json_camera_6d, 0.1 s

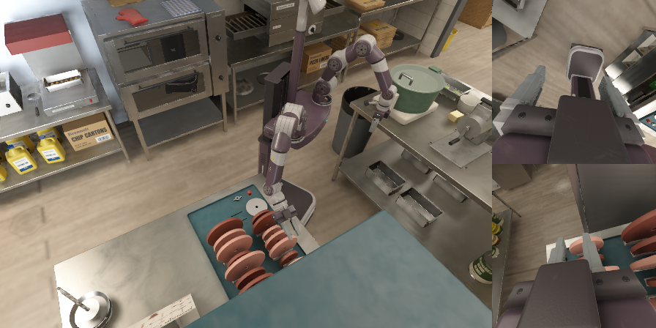R 207 307 1266, 42 90 -10, -89 39 -23, 30. L 742 -223 1686, 0 66 75, -57 62 -55, 94. Base. Camera 1398, 0 -67 -75
{"right": {"position": [0.207, 0.307, 1.266], "rotation": [0.168, -0.183, -0.969, -0.893, 0.388, -0.229], "gripper": 0.030}, "left": {"position": [0.742, -0.223, 1.686], "rotation": [0.825, 0.422, -0.377, -0.565, 0.616, -0.548], "gripper": 0.094}, "base": [0.000, 0.000, 0.000]}

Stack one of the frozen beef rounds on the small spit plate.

{"right": {"position": [0.217, 0.310, 1.270], "rotation": [0.054, -0.287, -0.956, -0.924, 0.350, -0.157], "gripper": 0.030}, "left": {"position": [0.742, -0.223, 1.686], "rotation": [0.825, 0.422, -0.377, -0.565, 0.616, -0.548], "gripper": 0.094}, "base": [0.000, 0.000, 0.000]}
